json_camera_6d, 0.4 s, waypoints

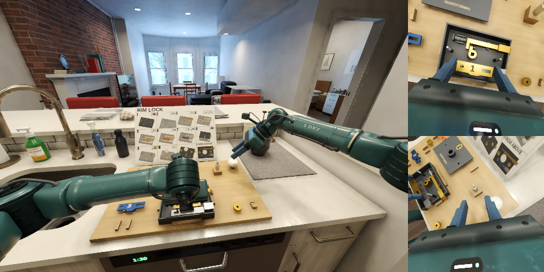R 127 70 601, -63 62 47, 27 -39 88, 39. L -53 202 455, -6 58 81, 99 -6 12, 83. Base. Camera 1359, 0 -91 -41
{"right": {"position": [0.127, 0.070, 0.601], "rotation": [-0.727, -0.682, -0.084, 0.267, -0.394, 0.880], "gripper": 0.039}, "left": {"position": [-0.053, 0.202, 0.455], "rotation": [-0.114, -0.811, 0.573, 0.991, -0.055, 0.119], "gripper": 0.083}, "base": [0.000, 0.000, 0.000]}

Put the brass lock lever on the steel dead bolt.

{"right": {"position": [0.127, 0.069, 0.601], "rotation": [-0.727, -0.682, -0.084, 0.267, -0.394, 0.879], "gripper": 0.039}, "left": {"position": [-0.053, 0.205, 0.457], "rotation": [-0.114, -0.812, 0.573, 0.992, -0.056, 0.117], "gripper": 0.074}, "base": [0.000, 0.000, 0.000]}
